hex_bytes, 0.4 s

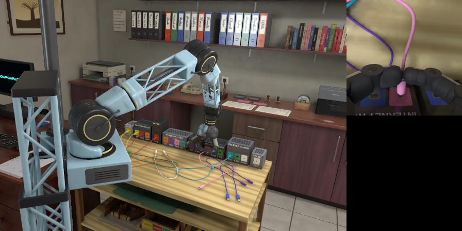R 209 714 1547, -9 99 7, -91 -11 41, 0, tips 0 -14 157, 30 113 166, 0 8 160, -30 116 165. Base. Camera 1565, 1 31 95, 100 -4 0

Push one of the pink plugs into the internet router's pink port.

7967F383E80182E7CBFFF80080080080080C7FE8008008008008057F4800800800
